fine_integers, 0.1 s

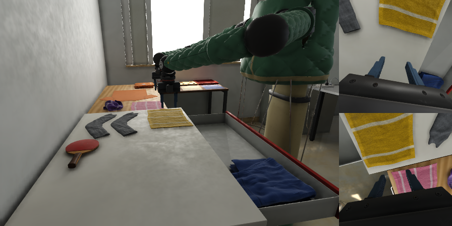R 695 -268 987, 1 0 -100, 100 -1 1, 55. L 695 175 988, 0 -1 -100, -100 1 0, 57. Base. Camera 841 1188 1285, -14 -94 -32, -99 15 -2
69489,-26789,98685,22258,22114,115,5548,69548,17461,98767,22111,-22271,85,5696,0,0,0

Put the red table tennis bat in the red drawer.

69670,-26727,98954,22455,21924,110,5548,69830,17728,98954,22110,-22270,105,5696,4,-7,-1
